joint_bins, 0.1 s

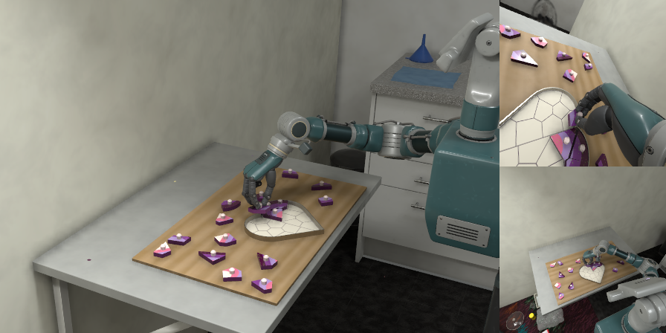R joints 59 42 -56 97 75 -68 -5, 549 -72 69, -4 3 -100, 62 79 0, 6, tips 15 37 124, 24 57 125, 6 57 125, -10 42 57, -22 42 51. Torso joints 631. Base. Camera -103 1299 849, 41 -82 -41, -89 -45 2

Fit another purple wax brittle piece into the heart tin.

127 128 128 129 127 130 126 0 128 128 128 128 128 128 128 128 128 128 128 128 128 128 128 128 128 128 128
